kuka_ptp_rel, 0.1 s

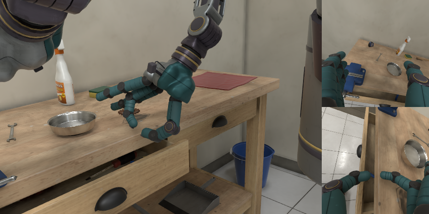R joints -14 76 23 114 21 -31 -15, 501 382 18, 27 58 -77, 94 2 34, 29, tips 0 -30 207, 37 163 207, 0 28 210, -37 155 214. L joints 72 26 -3 117 -86 -62 126, 498 718 271, 93 -3 -37, 7 -96 27, 202, tips 0 120 232, 37 -117 234, 0 -117 234, -37 -117 234. Torso joints 241. Camera -156 893 350, 70 -65 -30, -69 -72 -5

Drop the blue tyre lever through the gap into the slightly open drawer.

R: PTP_REL {A1 -0.55, A2 -1.85, A3 0.10, A4 0.97, A5 1.09, A6 0.60, A7 0.13}
R: GRIP(57.1)
R: SET_thumb({thumb_x 0.0, thumb_y -5.1, thumb_z 10.6})
R: SET_middle({middle_x 0.0, middle_y 3.1, middle_z 9.5})
